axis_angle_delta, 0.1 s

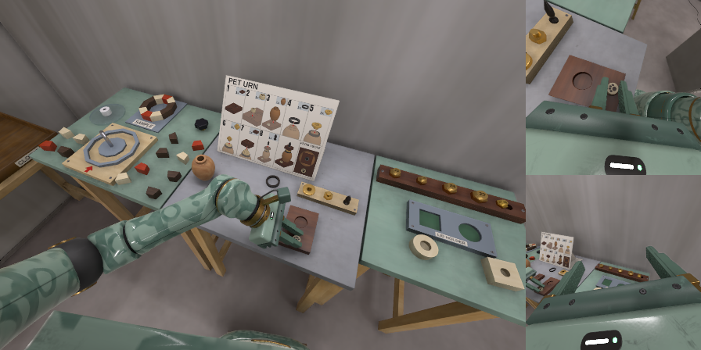R 231 -465 348, 99 14 -7, 15 -96 23, 110. L 369 -40 36, -6 -75 -66, -100 8 0, 19. Base. Head 8 52. Camera 141 11 571, 60 9 -79, 14 -99 0

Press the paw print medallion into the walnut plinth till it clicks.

right position: 0.0 0.0 0.0
left position: 0.0 0.1 -0.8; rotation: 0.89 0.27 0.36 0.2; gripper: 0.0
base: 0.0 0.0 0.0
